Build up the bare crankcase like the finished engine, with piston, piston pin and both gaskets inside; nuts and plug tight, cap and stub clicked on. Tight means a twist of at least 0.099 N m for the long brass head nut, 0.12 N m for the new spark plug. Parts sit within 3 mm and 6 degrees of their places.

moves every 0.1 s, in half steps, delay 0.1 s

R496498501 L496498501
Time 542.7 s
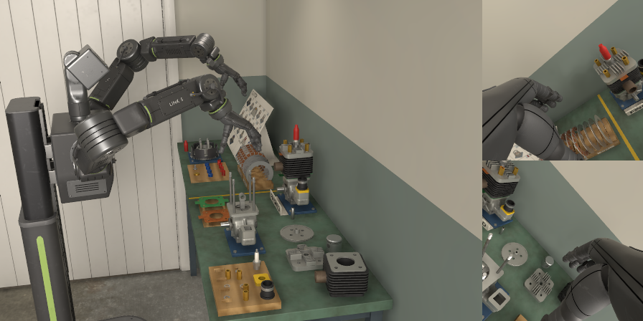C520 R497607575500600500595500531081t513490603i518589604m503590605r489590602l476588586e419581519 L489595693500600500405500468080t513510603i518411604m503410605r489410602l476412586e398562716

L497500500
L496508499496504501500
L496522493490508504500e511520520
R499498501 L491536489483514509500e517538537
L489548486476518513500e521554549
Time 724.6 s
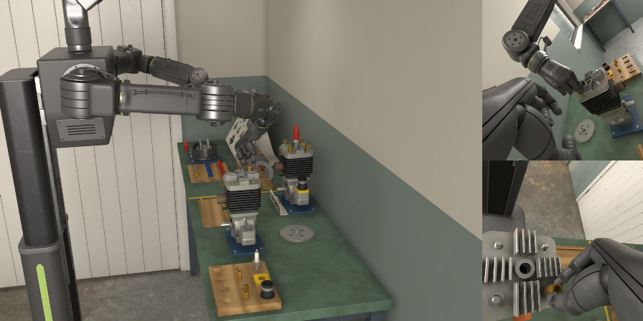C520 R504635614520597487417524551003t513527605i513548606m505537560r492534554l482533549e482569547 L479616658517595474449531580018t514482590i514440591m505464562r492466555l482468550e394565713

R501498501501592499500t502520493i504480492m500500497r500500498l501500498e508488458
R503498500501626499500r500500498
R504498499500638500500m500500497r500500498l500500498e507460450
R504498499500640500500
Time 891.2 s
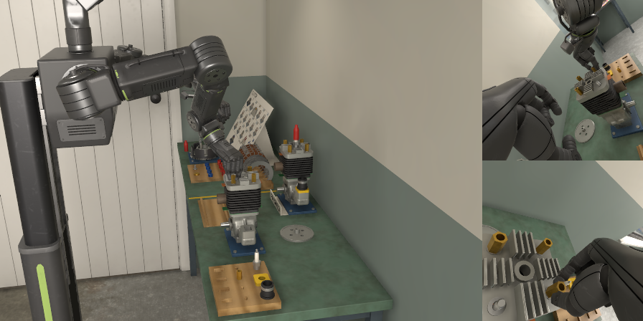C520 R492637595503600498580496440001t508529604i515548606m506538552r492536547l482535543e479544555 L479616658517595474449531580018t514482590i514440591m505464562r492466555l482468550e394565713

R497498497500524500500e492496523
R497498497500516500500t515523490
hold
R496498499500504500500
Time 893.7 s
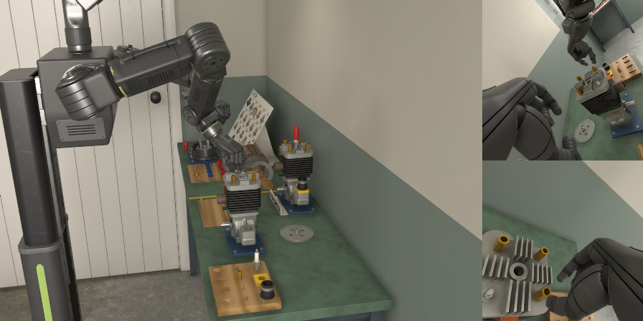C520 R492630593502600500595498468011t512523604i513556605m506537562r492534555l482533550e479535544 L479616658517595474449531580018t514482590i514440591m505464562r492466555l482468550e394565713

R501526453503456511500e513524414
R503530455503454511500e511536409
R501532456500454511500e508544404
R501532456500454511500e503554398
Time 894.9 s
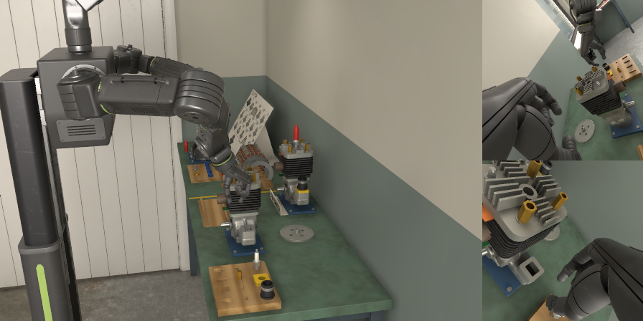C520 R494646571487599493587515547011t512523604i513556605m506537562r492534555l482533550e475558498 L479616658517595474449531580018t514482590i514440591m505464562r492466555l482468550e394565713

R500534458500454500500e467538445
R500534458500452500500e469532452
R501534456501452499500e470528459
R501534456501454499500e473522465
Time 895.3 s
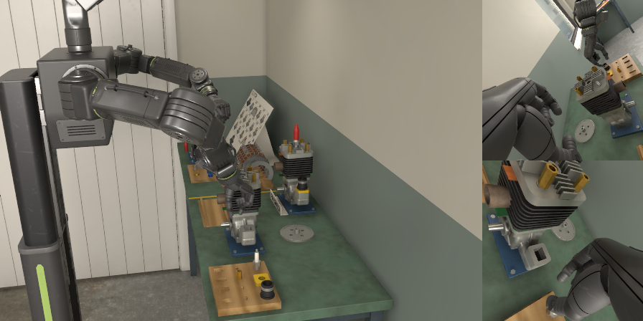C520 R494653563488599489570516570011t512523604i513556605m506537562r492534555l482533550e470565489 L479616658517595474449531580018t514482590i514440591m505464562r492466555l482468550e394565713

R501534456503454497500e474522469
R499534456504454499500e482514479
R497536458506452497500e486508483
R500534458506452497500e490510490
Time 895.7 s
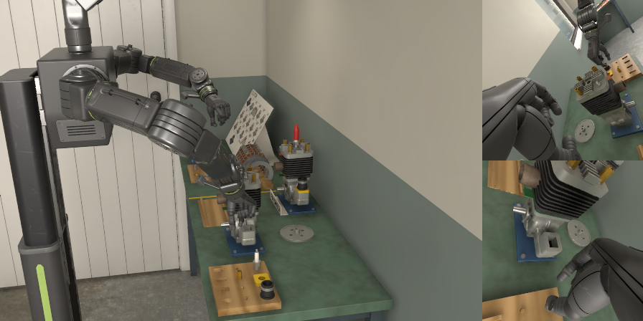C520 R495659556492599488548514586011t512523604i513556605m506537562r492534555l482533550e466567484 L479616658517595474449531580018t514482590i514440591m505464562r492466555l482468550e394565713

R500534458507452496500e487514487
R500534458507454496500e483528486
R500536458508454497500
R500536460510454499500
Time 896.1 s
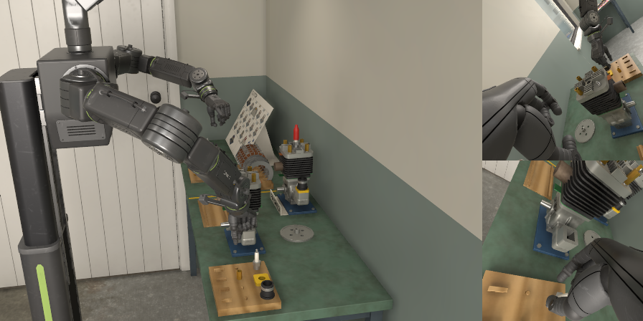C520 R495665549497600491523509597011t512523604i513556605m506537562r492534555l482533550e463572482 L479616658517595474449531580018t514482590i514440591m505464562r492466555l482468550e394565713

R499536462511452497500
R499538465513454499500
R499544467510458499500
R500546475508464500500
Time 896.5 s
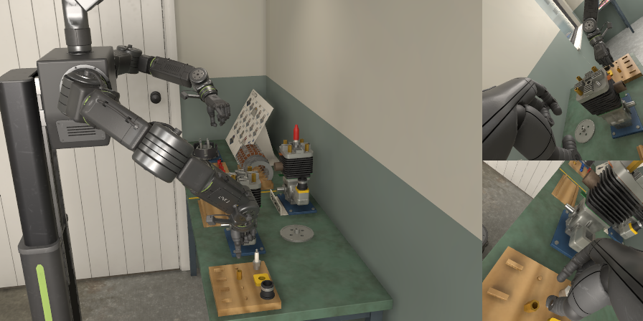C520 R496672542499600497496503600011t512523604i513556605m506537562r492534555l482533550e459581480 L479616658517595474449531580018t514482590i514440591m505464562r492466555l482468550e394565713

R499534484506476500500
hold
hold
hold
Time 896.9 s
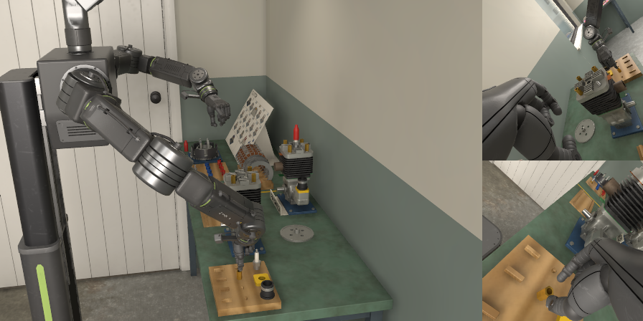C520 R496677540499600500482500598011t512523604i513556605m506537562r492534555l482533550e459585482 L479616658517595474449531580018t514482590i514440591m505464562r492466555l482468550e394565713

hold
hold
hold
R499498501
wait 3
R499506501
R499514501
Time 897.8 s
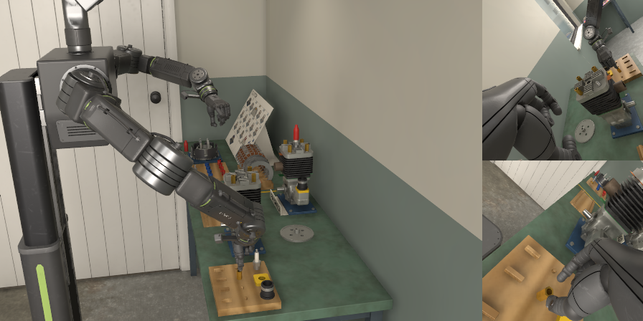C520 R496677540499600500482500598011t512523604i513556605m506537562r492534555l482533550e459586482 L479616658517595474449531580018t514482590i514440591m505464562r492466555l482468550e394565713

R499518501
R497520500
R499518499
R497518500
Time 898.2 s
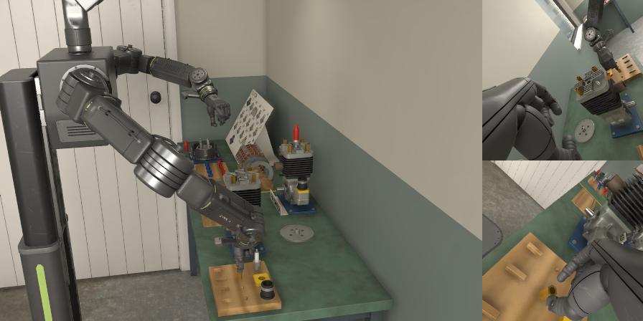C520 R496680540499600500482500598011t512523604i513556605m506537562r492534555l482533550e460588484 L479616658517595474449531580018t514482590i514440591m505464562r492466555l482468550e394565713

R499514499
R499508501
R500504500
hold
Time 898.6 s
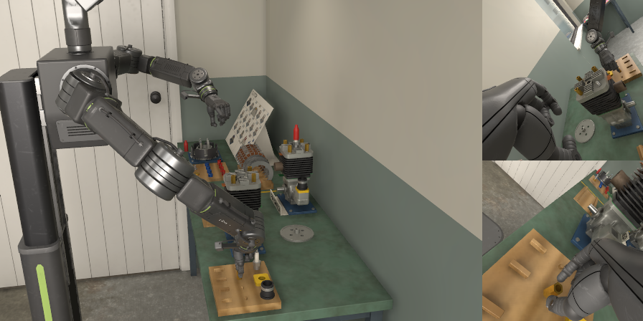C520 R496683540499600500482500598011t512523604i513556605m506537562r492534555l482533550e460589485 L479616658517595474449531580018t514482590i514440591m505464562r492466555l482468550e394565713

hold
Rt500501501i500497500
Rt500504500i500495500
Ri500495500
Rt500505500i500495500
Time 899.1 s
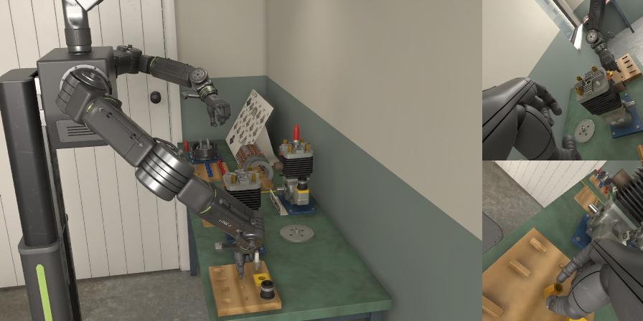C520 R496683540499600500482500598008t512525604i513553605m506537562r492534555l482533550e460590485 L479616658517595474449531580018t514482590i514440591m505464562r492466555l482468550e394565713

Rt500504500i500495500
Rt500504500i501494500
Rt501502499i501496499
Rt501507498i501493497m500500498r500500498l500500498
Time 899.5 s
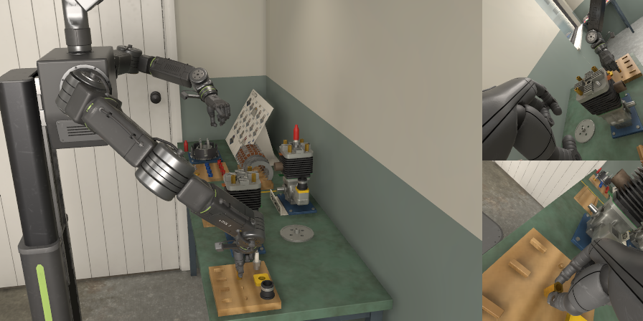C520 R496683540499600500482500598004t512527605i513550606m506537562r492534555l482533550e460589485 L479616658517595474449531580018t514482590i514440591m505464562r492466555l482468550e394565713

R499498499i501493497m500500497
R499492499t501509497i501492497r500500497
R499484499m500500497l501500498e501486496
R497474500r500500498e504476493
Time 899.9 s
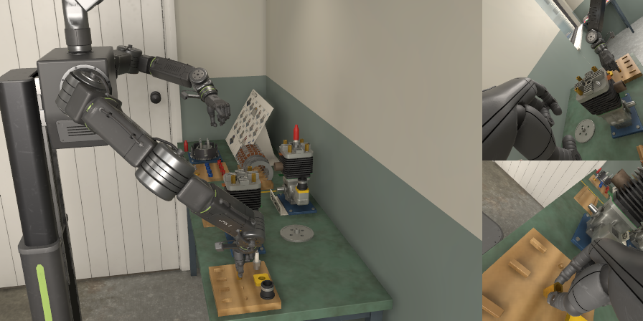C520 R496683540499600500482500598003t513528604i513549605m506537559r492534553l482533548e460589484 L479616658517595474449531580018t514482590i514440591m505464562r492466555l482468550e394565713

R497466500t500508498m500500497r500500498l501500498e500476489
R497462500e499476487
R499462499m500500497r500500498l500500498e499476487
R499472499e500484492
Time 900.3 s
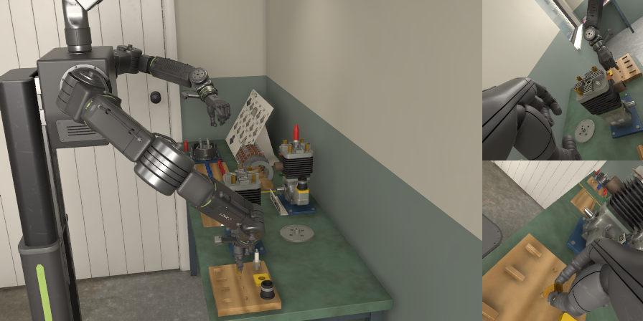C520 R496677540499600500482500598003t512528604i513549605m506537556r492534551l483533546e460584482 L479616658517595474449531580018t514482590i514440591m505464562r492466555l482468550e394565713

hold
Rt501508498r499501499l500501499
hold
hold
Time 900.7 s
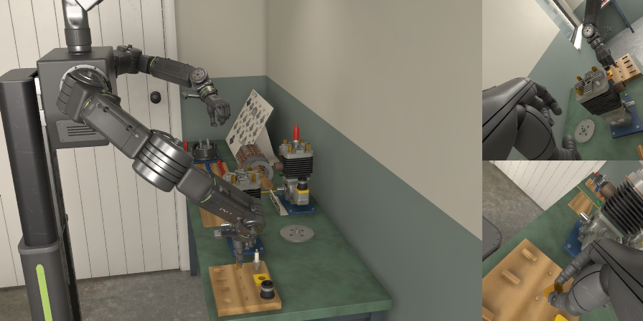C520 R496674540499600500482500598003t512528604i513549605m506537555r492534549l482534544e460583481 L479616658517595474449531580018t514482590i514440591m505464562r492466555l482468550e394565713

R497462500
R499424501t502508498m500500499r500501499l500501499
R499388507500490500500
R496376518500478500500e500442483
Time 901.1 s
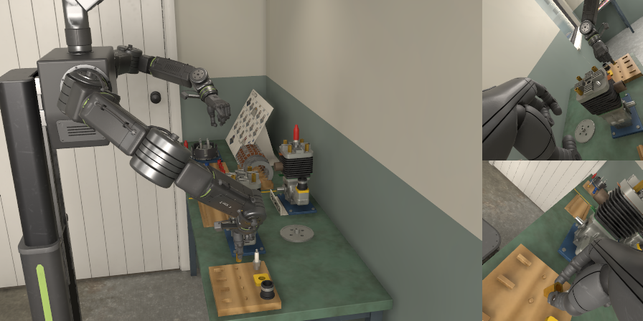C520 R496664541499600500481500598003t513528604i513549605m506537554r491535548l482535544e458578478 L479616658517595474449531580018t514482590i514440591m505464562r492466555l482468550e394565713

R494376537500468500500e513448499
R493384558500464500500e528456517
R493398581500462500500e542470537
R490412598501460501500e557476556
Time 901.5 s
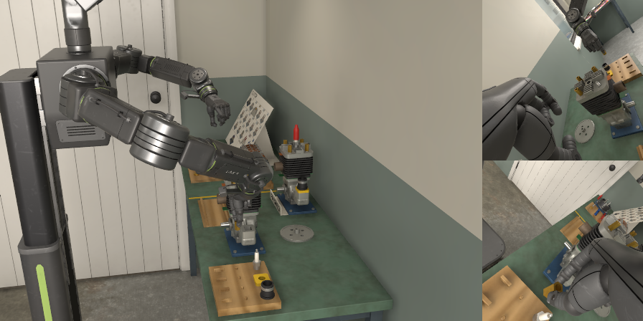C520 R495644549500600500462500593003t513528604i513549605m506537554r491535548l482535543e461570479 L479616658517595474449531580018t514482590i514440591m505464562r492466555l482468550e394565713

R489426610501460501500e565482573
R487438617501460501500e568484585
R488446623500460500500e567486595
R488448623500460500500e564488606
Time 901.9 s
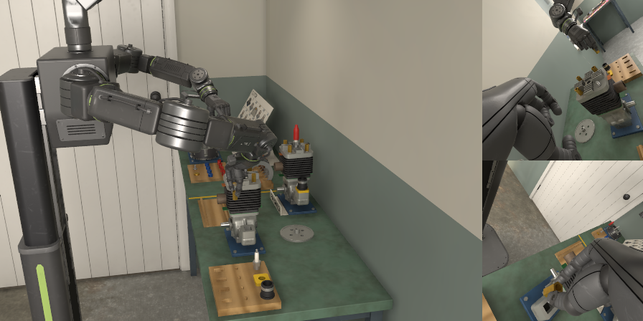C520 R493633569499600500441500581003t513528604i513549605m506537554r491535548l482535543e472566493 L479616658517595474449531580018t514482590i514440591m505464562r492466555l482468550e394565713

R488448623500462500500e558486614
R486448622501462501500
R488452623501462501500
R486460622500460500500
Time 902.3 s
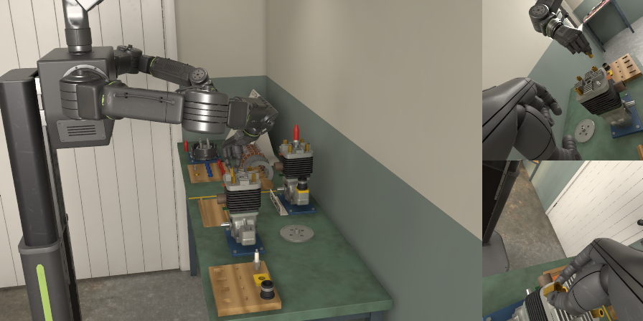C520 R491624591499600499424500565003t513528604i513549605m506537554r491535548l482535543e481564513 L479616658517595474449531580018t514482590i514440591m505464562r492466555l482468550e394565713

R486488619500462500500e523498641
R487518606501464499500e513502640
R492550571501474499500e502516600
R494562534e497528559
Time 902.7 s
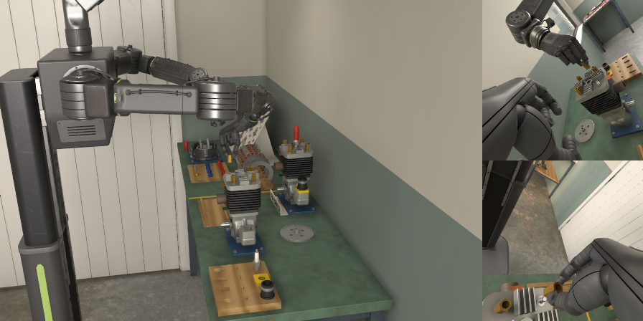C520 R489625610499600499411499546003t513528604i513549605m506537554r491535548l482535543e484565536 L479616658517595474449531580018t514482590i514440591m505464562r492466555l482468550e393565713

R497550506
R499526496
hold
hold
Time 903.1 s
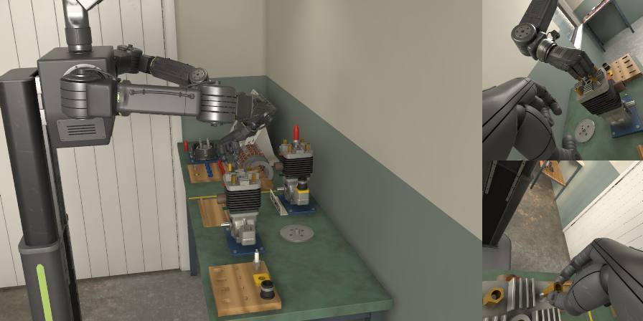C520 R489631611499600499411500545003t513528604i513549605m506537554r491535548l482535543e483568538 L479616658517595474449531580018t514482590i514440591m505464562r492466555l482468550e394565713

Rt500509498i501492498
hold
R499502496
R499506496
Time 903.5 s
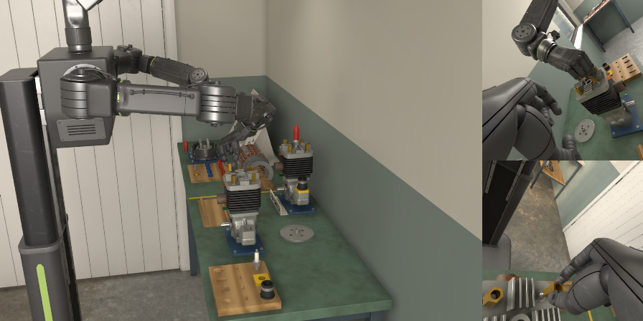C520 R489632611499600499411500545003t512528605i513549606m506537554r491535548l482535543e483568538 L479616658517595474449531580018t514482590i514440591m505464562r492466555l482468550e394565713

R499510496
R499510499
R499510499
R497508497
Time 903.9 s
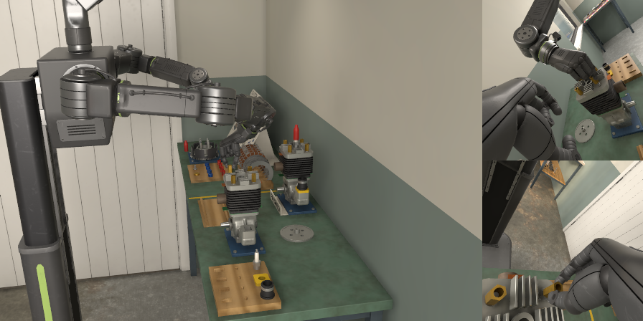C520 R489633611499600499411500545003t512528605i513549606m506537554r491535548l482535543e483569539 L479616658517595474449531580018t514482590i514440591m505464562r492466555l482468550e394565713

R497506497
R497504497
R499502499
hold
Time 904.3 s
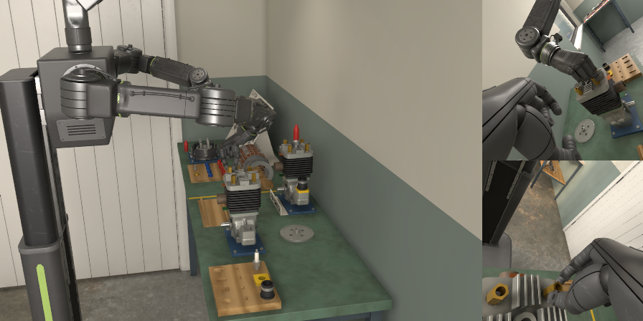C520 R489634611499600499411500545003t513528605i513549606m506537554r491535548l482535543e483570539 L479616658517595474449531580018t514482590i514440591m505464562r492466555l482468550e394565713

hold
R499502499494546492500t501510496i502490496e503480466
R497502497489592486500t501516494i503484494
R496500499484628484500t501518493i503482492e504426439 Le503502500
R497500500483636486500m500501499r500501499
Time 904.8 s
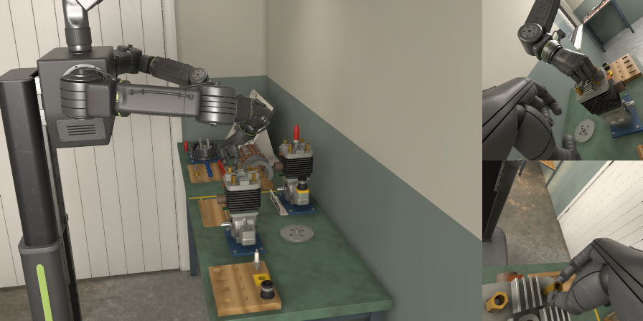C520 R489635611504600494429507570002t512529604i514549606m506537554r491535548l482535543e484564532 L479616658517595474449531580018t514482590i514440591m505464562r492466555l482468550e394565713

R499500501482636490500t503518493e492370525
R499500501482634496500t507518493
R500498500484628499500e468368595
R503498497489622503500t512517494i496485493l500500499e472416574
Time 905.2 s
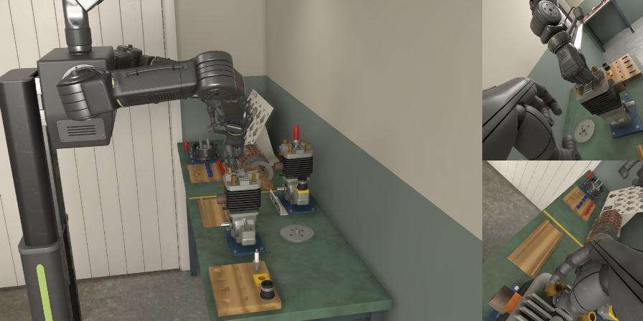C520 R489635611499598480502520598000t506530603i520545605m506538553r492536547l482535543e481541540 L479616658517595474449531580018t514482590i514440591m505464562r492466555l482468550e394565713

R501498496492620503500e492482528
R501498496496626501500t514517494i496484493e514542483
R503498494499634499500t515518493i497484492e525586466
R501498493500640497500e524602473
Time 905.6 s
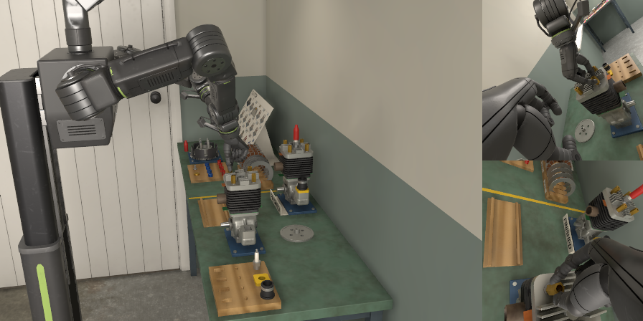C520 R490635611482597482566525571000t507530603i519546605m506538553r492536547l482535543e481542541 L479616658517595474449531580018t514482590i514440591m505464562r492466555l482468550e394565713

R501498490500642497500
R499498490499640499500i502485494e503544534
R496498493499640499500e492500565
R494500494499638499500t501520492e485478578
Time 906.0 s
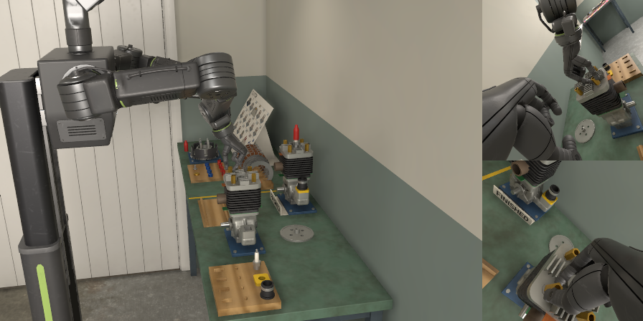C520 R490635610476597501597525498003t519528604i513548605m506538553r492536547l482535542e483551544 L479616658517595474449531580018t514482590i514440591m505464562r492466555l482468550e393565713

R494498497499616499500t499510497i501492497e482470572
R496498499500576500500t499499500i500499500
R499492499499528501500t500498500i500500499e492482523
R499484499499484501500t501497500i500500499e496480501
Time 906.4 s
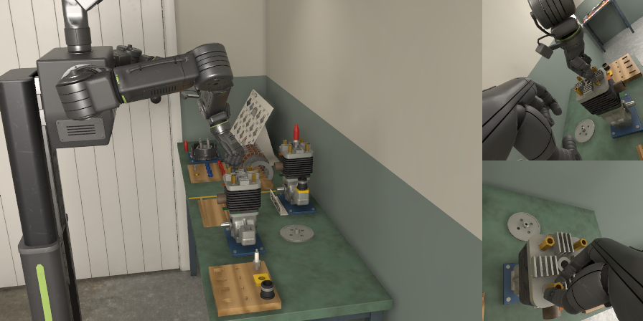C520 R490635610482597515578524442004t518528604i513550606m506538553r492536547l482535542e480547553 L479616658517595474449531580018t514482590i514440591m505464562r492466555l482468550e394565713

R500480500500444503500t501497500i500500499e500476480
R500484500503406508500t500497500i500501500e508492455
R500492503503380511500t498496500i500505500m500498503r500498502l500499503e517520429
R500498503501366510500t496497500i500506500m500499503r500499502e520546421
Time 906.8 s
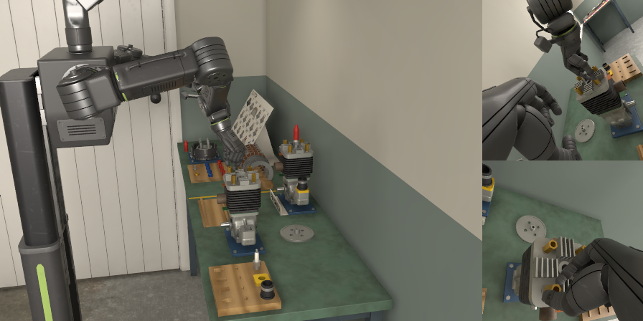C520 R490632611474596507593527473008t519524604i513552605m506538553r492536547l482535543e481545547 L479616658517595474449531580018t514482590i514440591m505464562r492466555l482468550e394565713

R500500503501364504500t495499500m500499506r500498505l501498505e515548428
R497500503501364501500t496500500i500502500m499500505r500500504l501499503
R496500504501364499500t497500500i500499500m499500505r500499503
R493498504501362499500m500500504r500500502l500500501
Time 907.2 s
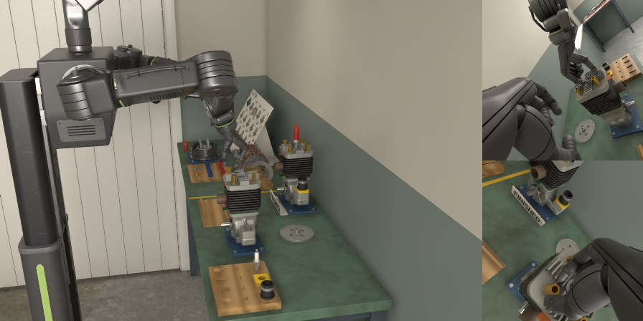C520 R490632611474595485582530549012t514522605i513557605m505536559r492535552l482533547e483551536 L479616658517595474449531580018t514482590i514440591m505464562r492466555l482468550e394565713

R492498503501362499500m500500502r500500502l500500501
R492498500501364501500m500500502r500500502l500500501e503528486
R493500499504364501500m500500501l500500501
R493500496510362501500r500500501l500500501
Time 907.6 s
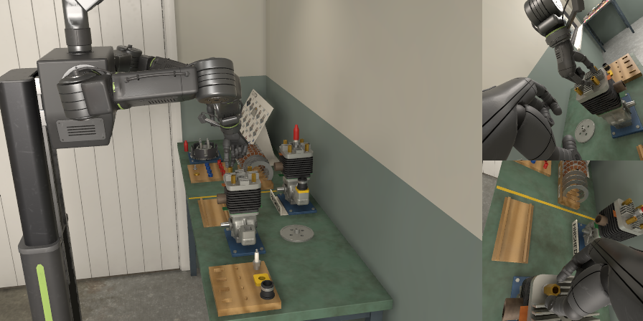C520 R489632611493595471521530593012t513522604i513556605m505536562r492534554l482533548e484555533 L479616658517595474449531580018t514482590i514440591m505464562r492466555l482468550e394565713

R493502493513362501500l500500501e501560499
R493510493510362501500e500556520
R494514494504374501500t500505500i500495500e497546534
R492514497501394501500e497536542
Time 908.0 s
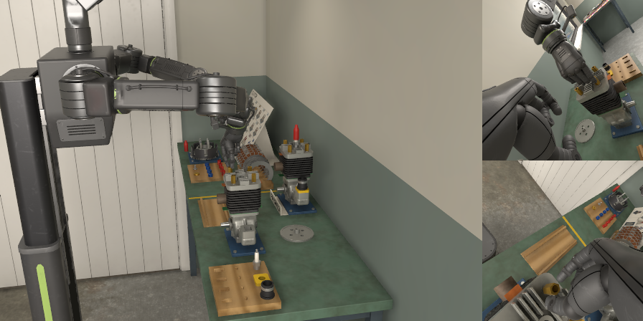C520 R489633611513597479445524580011t513522604i513556605m505536562r492534555l482533549e484565534 L479616658517595474449531580018t514482590i514440591m505464562r492466555l482468550e394565713

R494508497500428500500t500505500i500495500e497522534
R497504497500460500500t500505500i501495500e497510517
R497500497t499500500i501495500
Rt499502500i500497500
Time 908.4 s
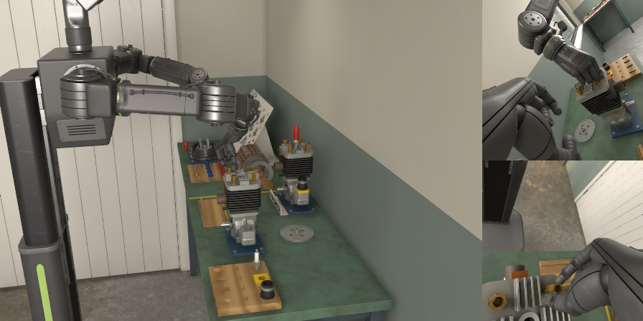C520 R489635611520597487417524551005t513526605i513550606m505536563r492534555l482533549e483568538 L479616658517595474449531580018t514482590i514440591m505464562r492466555l482468550e394565713

Rt500509497i501493497m500500499
Rt501516495i502488495m500500497r500500498l501501498
Rt501513496i501491496
Rm500500497r500500498
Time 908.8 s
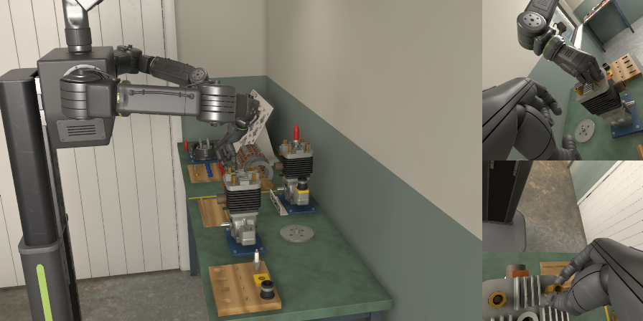C520 R489635611520597487417524550003t513527605i514549605m505536561r492534554l482533549e483568538 L479616658517595474449531580018t514482590i514440591m505464562r492466555l482468550e394565713

R499498496i501492497m500500497r500500498l500500498
Rr500500498
R499498496t501511497m500500497r500500498l500500498
Rt501508498i501493498r500500498l500500498
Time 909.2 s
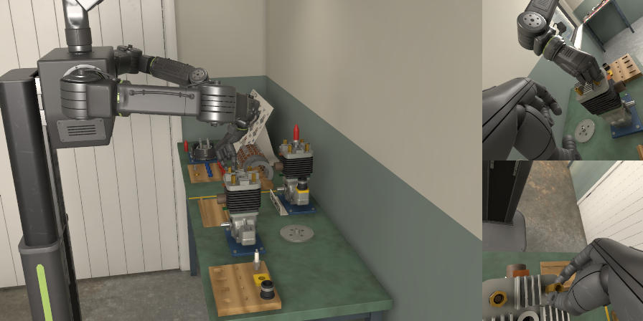C520 R489635611520597487417524550003t513527605i513549605m506537557r492534551l482534546e483568538 L479616658517595474449531580018t514482590i514440591m505464562r492466555l482468550e394565713

Rm500500497r500500498
Rr500500498l500501498
R497498497501508499500r500501498
R499500499501544499500m500501499
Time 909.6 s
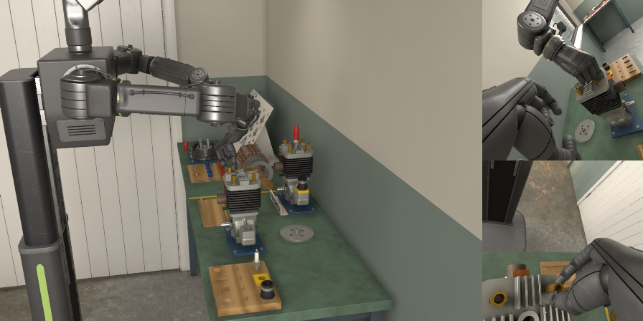C520 R489635611520597487418524551004t513527605i513550605m506537555r492535549l482534544e483567538 L479616658517595474449531580018t514482590i514440591m505464562r492466555l482468550e394565713

R501500499500586500500e503482472
R503498500500618500500
R504498499500630500500t502509497i501492497m500500499r500501499
R504498499501634499500t503511496i502489496
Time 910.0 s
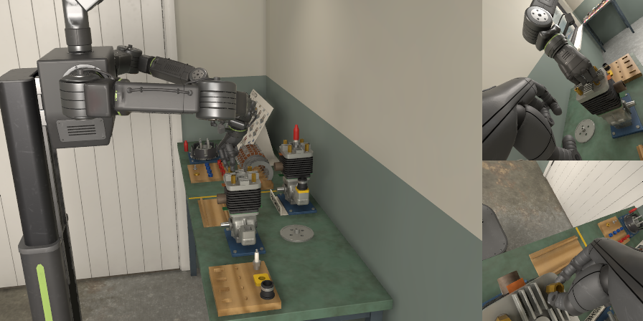C520 R489635611509597477460525588004t512528604i513550605m506538554r492535548l482535544e484563532 L479616658517595474449531580018t514482590i514440591m505464562r492466555l482468550e394565713

R504498499501634499500t503512496i502487495e499444490
R504498496501634499500t503514496i503486495l500500499
R503498494503632500500t503515495i503484494
R503498494503634500500t502517494i503483493
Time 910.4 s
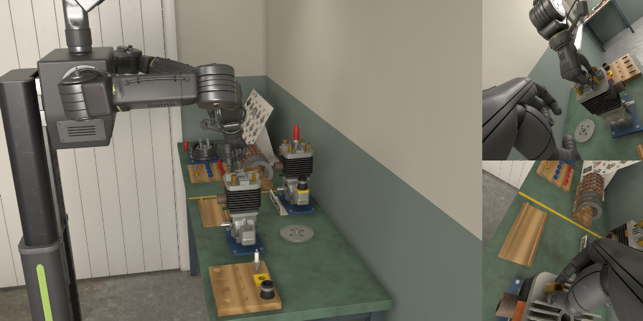C520 R490635611491597477536525590003t513528604i515549605m506537553r492536547l482535543e484555531 L479616658517595474449531580018t514482590i514440591m505464562r492466555l482468550e393566713

R501500493501634499500t503517494e500496525
R501500493500634500500
R500498492500634500500
R499498493500634500500e499510552
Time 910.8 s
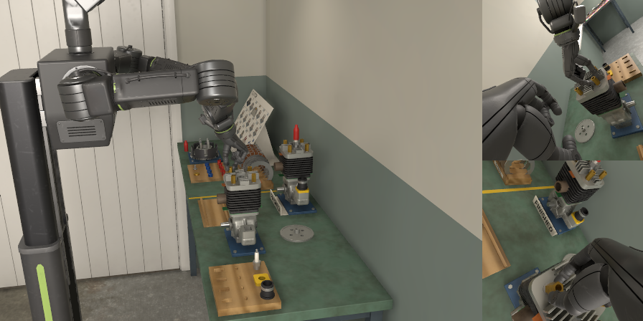C520 R490635611477597491589525537002t512528604i515549605m506537553r492536547l482535543e484555536 L479616658517595474449531580018t514482590i514440591m505464562r492466555l482468550e393566713

R497500492500634500500e493480569
R497500492499632499500e486456585
R497498492499626499500t503513495i501487495e480450585
R497498494499592499500t501505499i500496499e483468565
